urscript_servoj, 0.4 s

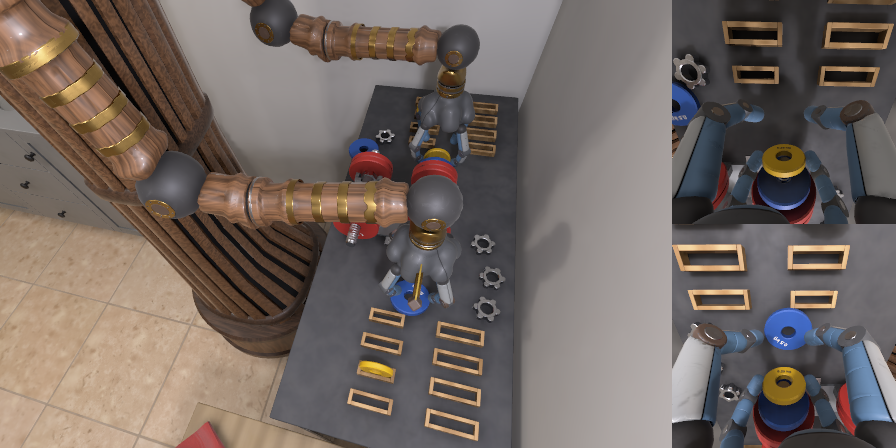R joints 17 8 -23 88 6 -95 -128, 598 -195 882, 0 5 -100, -70 71 3, 88, tips 0 -53 178, 52 0 179, 2 55 179, -55 -2 179. L joints -3 8 -4 87 0 -95 -127, 598 184 880, 0 1 -100, 70 72 0, 89, tips 0 52 179, 52 0 179, 2 -57 180, -56 2 180. Torso joints 628. Base. Camera 583 -547 1621, -21 50 -84, 96 26 -9
servoj([0.2887, 0.1418, -0.4045, 1.5350, 0.1017, -1.6562, -2.2289]) # right
rq_move(140) # right
set_thumb([0.000, -0.053, 0.178]) # right
set_index([0.052, 0.000, 0.179]) # right
set_middle([0.002, 0.055, 0.179]) # right
set_ring([-0.055, -0.002, 0.179]) # right
servoj([-0.0588, 0.1371, -0.0624, 1.5238, 0.0029, -1.6579, -2.2187]) # left
rq_move(139) # left
set_thumb([0.000, 0.052, 0.179]) # left
set_index([0.052, 0.000, 0.179]) # left
set_middle([0.002, -0.057, 0.180]) # left
set_ring([-0.056, 0.002, 0.180]) # left
set_torso([0.628])
set_base([0.000, 0.000, 0.0000])

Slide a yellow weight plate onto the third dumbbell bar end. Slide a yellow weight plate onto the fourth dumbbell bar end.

servoj([0.2746, 0.1408, -0.4104, 1.5373, 0.1092, -1.6513, -2.2089]) # right
rq_move(160) # right
set_index([0.053, 0.000, 0.179]) # right
set_middle([-0.014, 0.030, 0.171]) # right
set_ring([-0.030, 0.014, 0.170]) # right
servoj([-0.0772, 0.1400, -0.0747, 1.5220, 0.0066, -1.6588, -2.1861]) # left
rq_move(160) # left
set_middle([-0.005, -0.049, 0.178]) # left
set_ring([-0.049, -0.005, 0.178]) # left
set_base([0.000, 0.000, -0.0001])
